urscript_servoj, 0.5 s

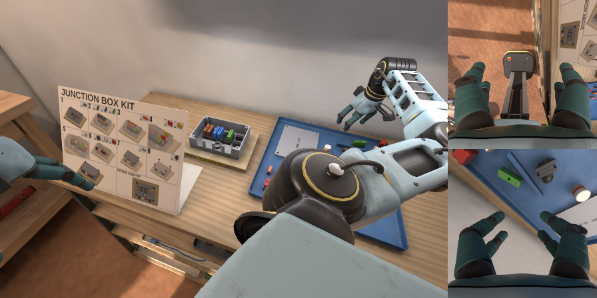R joints 100 136 -89 66 -100 77 55, -6 -806 107, 10 -28 -96, 59 79 -17, 54, tips 19 -35 131, 19 35 131, -19 35 131, -19 -35 131. L joints 114 7 -89 83 -67 96 -12, 408 -53 266, 0 0 -100, 0 -100 0, 112, tips 19 66 131, 19 -66 131, -19 -66 131, -19 66 131. Torso joints 692. Base. Head -59 45. Camera 93 -73 544, 36 -60 -71, -86 -51 0
servoj([1.7425, 2.3691, -1.5484, 1.1476, -1.7409, 1.3489, 0.9606]) # right
rq_move(131) # right
set_thumb([0.019, -0.035, 0.131]) # right
set_index([0.019, 0.035, 0.131]) # right
set_middle([-0.019, 0.035, 0.131]) # right
set_ring([-0.019, -0.035, 0.131]) # right
servoj([1.9871, 0.1138, -1.5499, 1.4544, -1.1647, 1.6813, -0.2024]) # left
rq_move(0) # left
set_thumb([0.019, 0.066, 0.131]) # left
set_index([0.019, -0.066, 0.131]) # left
set_middle([-0.019, -0.066, 0.131]) # left
set_ring([-0.019, 0.066, 0.131]) # left
set_torso([0.692])
set_base([0.000, 0.000, 0.0000])
set_head([-1.0308, 0.7865])

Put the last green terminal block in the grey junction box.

servoj([1.8387, 2.3581, -1.5779, 0.8760, -1.6940, 1.2688, 1.1551]) # right
rq_move(130) # right
set_base([0.000, 0.000, -0.0005])
